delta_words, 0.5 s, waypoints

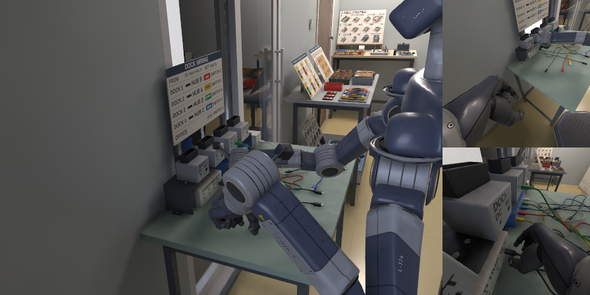R -23 671 1283, -49 83 27, 48 0 88, 13, tips 15 27 124, 15 67 126, 7 43 74, -10 41 65, -21 39 59. L 29 441 637, 29 93 24, 64 0 -77, 14, tips 15 -26 124, 16 -68 126, 6 -43 74, -10 -41 66, -21 -39 59. Base. Camera 714, -2 38 92, 100 6 0

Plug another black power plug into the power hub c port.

R right 84 up 39 ccw 8 close 1t500500500i500500500m500500500r500499501l500500500 L right 0 tipaway 0t500500500i500500500m500500500r500500500l500500500 B500500500
